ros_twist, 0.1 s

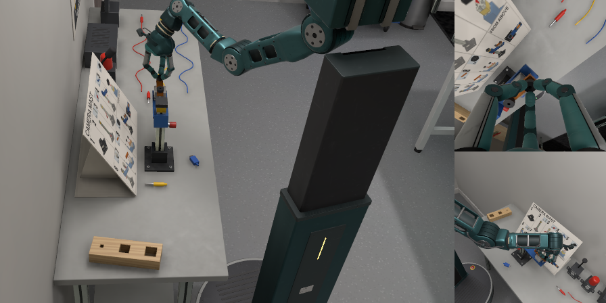R 538 287 242, -3 -2 -100, 1 -100 2, 14, tips 0 -15 153, 14 8 153, -13 8 152. Base. Camera -960 754 1360, 66 -33 -68, -35 -93 12

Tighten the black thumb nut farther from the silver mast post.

twist: {linear: {x: -0.001, y: 0.004, z: 0.020}, angular: {x: -0.07, y: -0.01, z: -2.20}}
gripper: {position: 0.014}
thumb: {thumb_x: 0.000, thumb_y: 0.000, thumb_z: 0.000}
index: {index_x: 0.000, index_y: 0.000, index_z: 0.000}
middle: {middle_x: 0.000, middle_y: 0.000, middle_z: 0.000}
cmd_vel: {linear: {x: 0.000, y: 0.000}, angular: {z: 0.00}}
